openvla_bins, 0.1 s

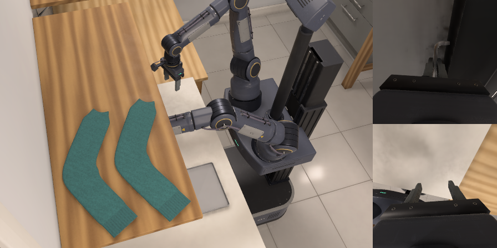R -64 -184 1705, -3 58 81, -61 -66 44, 69. L -381 135 1371, -88 44 16, 36 43 83, 10. Base. Camera 1466, 3 -57 -82

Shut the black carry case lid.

128 128 128 128 128 128 159 129 128 128 128 128 128 16 128 128 128
